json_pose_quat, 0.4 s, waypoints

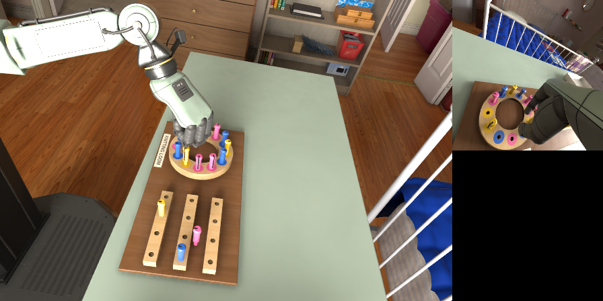R 482 62 86, -5 10 -99, 86 -50 -9, 10, tips 19 35 149, 21 78 150, 8 52 90, -13 48 80. Camera 573 -467 582, 0 71 -70, 98 13 13
{"arm": {"position": [0.482, 0.062, 0.086], "rotation": [0.055, -0.866, -0.497, -0.003], "gripper": 0.010, "thumb": [0.019, 0.035, 0.149], "index": [0.021, 0.078, 0.150], "middle": [0.008, 0.052, 0.090], "ring": [-0.013, 0.048, 0.080]}}

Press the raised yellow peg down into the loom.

{"arm": {"position": [0.480, 0.068, 0.079], "rotation": [0.075, -0.929, -0.362, -0.023], "index": [0.021, 0.077, 0.150], "middle": [0.007, 0.052, 0.089]}}
